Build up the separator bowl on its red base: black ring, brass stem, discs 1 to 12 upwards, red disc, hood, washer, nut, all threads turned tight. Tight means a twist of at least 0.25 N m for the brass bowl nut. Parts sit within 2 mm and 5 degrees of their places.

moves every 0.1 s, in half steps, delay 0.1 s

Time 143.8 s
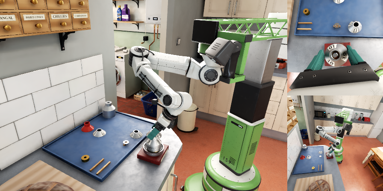C524 R510643459448584517532500595073e493560507

R500530500
R500520500
R500514500500502500511
hold
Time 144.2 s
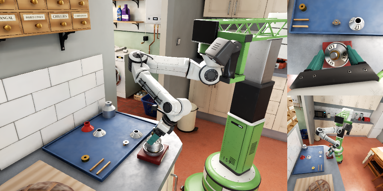C524 R510650459448584517532500595073e492565506

R500502500500500500500
hold
hold
hold
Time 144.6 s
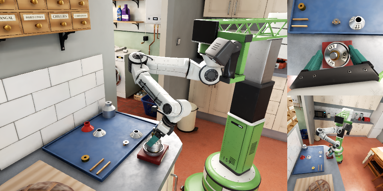C524 R510651459448584517532500595084e492566505

R502480501
R499458506
R487444525
R473444547
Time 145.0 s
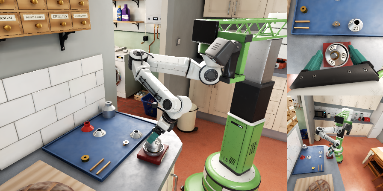C524 R510646460448584517532500595084e492563507

R459466569500498500500e535440602
R451494582e543454616
R449514589500498500500
R450522587
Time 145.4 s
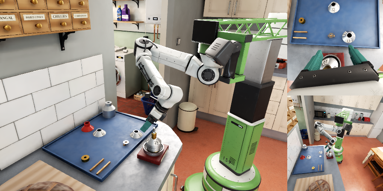C524 R501640475448584517531500595084e499551527

R451530585500498500500
R452538584e550498578
R460552572
R468562555
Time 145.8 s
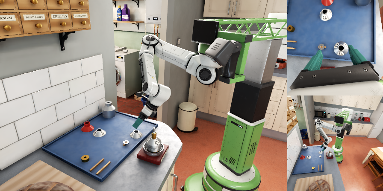C524 R491648493448584516530500595084e510550548

R481560531
R493548512
R499526502
R500508500
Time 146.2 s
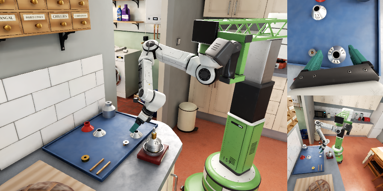C524 R487660499448584516530500595084e512558554

R503500499
hold
R500502500500498500500
R500514500e494508494
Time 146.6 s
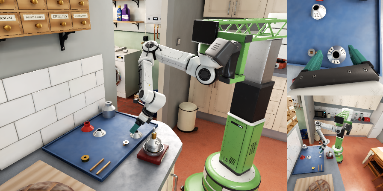C524 R487660499448584516530500595084e512559554

R503528499
R501534498
R502534501
R500528500
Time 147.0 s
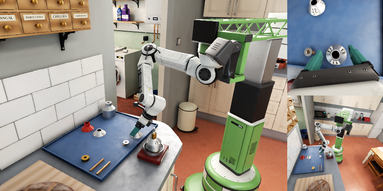C524 R487666499448584516529500596084e510563554

R500522500
R503512499
hold
R501502498500500500484
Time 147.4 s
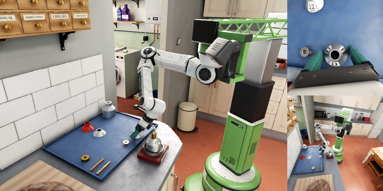C524 R487670499448584516529500596084e509568554

hold
hold
hold
hold
hold
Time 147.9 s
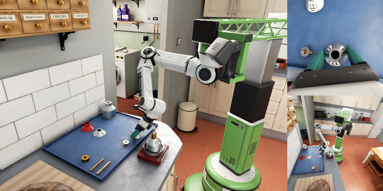C524 R487670499448584516529500596073e509568553

R500492500
R500470500e503466499
R504442493
R513418480
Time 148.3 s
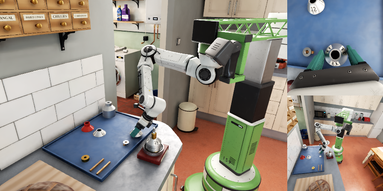C524 R487665499448584516529500596073e510565553

R522408464e499432478
R528408451500502500500e491436461
R532414442e486446451
R535416440e485470460
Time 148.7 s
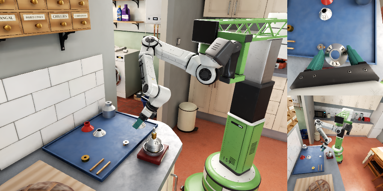C524 R492646490448584516530500595073e510552549

R538422436e479492461
R541430431500502500500
R544446422
R550466413500502500500
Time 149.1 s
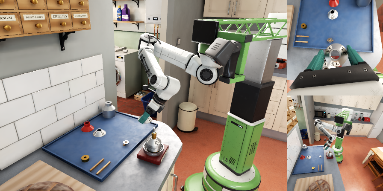C524 R501630476448584517531500595073e505547539

R546498418
R539532435e464522383
R524552458500502500500e475528411
R512554481
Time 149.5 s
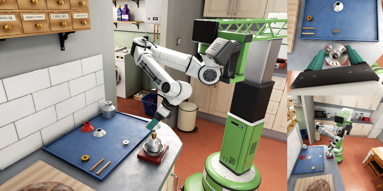C524 R510632461448584517532500595073e496549514

R504542498
hold
R500504500
hold
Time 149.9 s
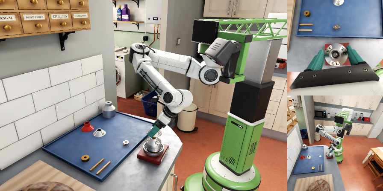C524 R511639459448584517532500595073e494555507

hold
R500508500
R501518498
R501528498
R500536500
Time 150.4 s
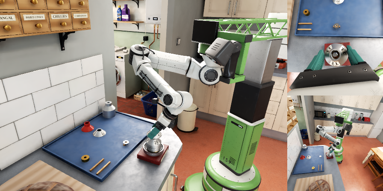C524 R511642459448584518532500595073e493557507

R500534500
R500526500
R500520500
R500514500500500500511
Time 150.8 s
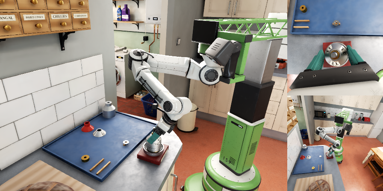C524 R511649459448584517532500595073e492562505

R500508500
hold
hold
hold
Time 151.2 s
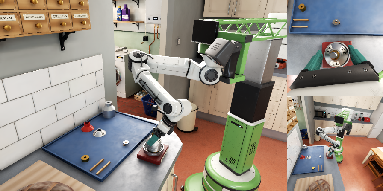C524 R510650459448584518532500595084e492564504

hold
R500478500
R496456502
R473448516
R445452532500498500500
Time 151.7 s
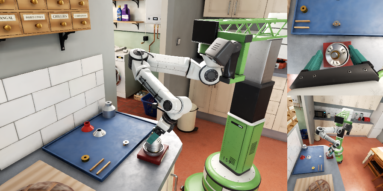C524 R510646459448584517532500595084e493561506

R423470544e530444599
R413494549e532464593
R407510550
R406516552500498500500
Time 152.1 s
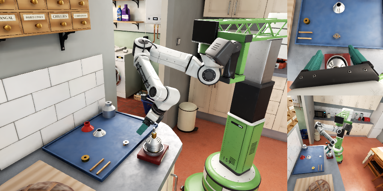C524 R495640467448584517531500595084e498550524

R409520551
R412524551500498500500
R410524550
R410524550e515512536
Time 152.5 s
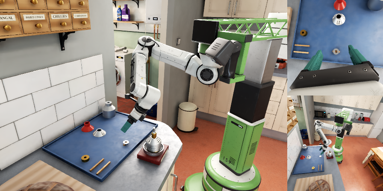C524 R475644478448584517530500595084e504551538

R410524550499498502500e514508530
R410524550
R412524551500498500500
R413524549
